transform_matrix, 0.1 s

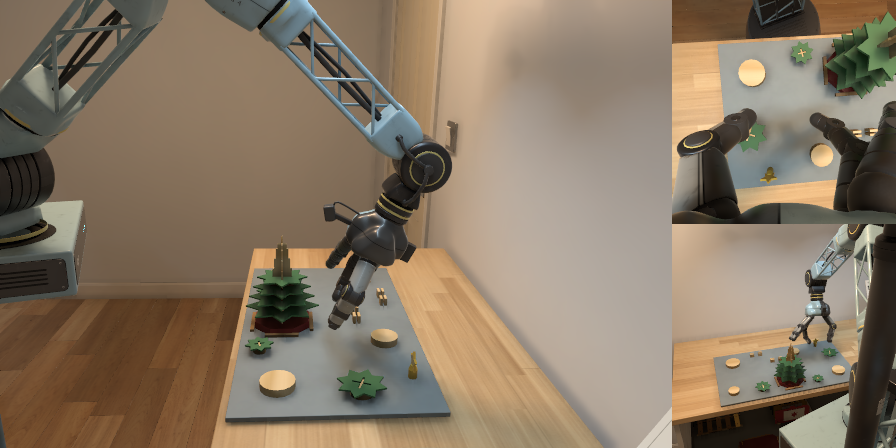R 591 -259 136, -40 19 -90, 41 91 1, 73, tips 0 -50 176, 30 124 157, 0 47 178, -30 124 157. Camera 265 -1040 529, 36 89 -29, 93 -37 3
matrix: -0.819 0.412 -0.398 0.591 0.367 0.911 0.189 -0.259 0.441 0.009 -0.898 0.136; gripper: 0.073; thumb: 0.000 -0.050 0.176; index: 0.030 0.124 0.157; middle: 0.000 0.047 0.178; ring: -0.030 0.124 0.157

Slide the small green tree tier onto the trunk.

matrix: -0.846 0.340 -0.410 0.597 0.305 0.941 0.150 -0.309 0.437 0.002 -0.900 0.118; gripper: 0.074; index: 0.030 0.124 0.156; ring: -0.030 0.125 0.157
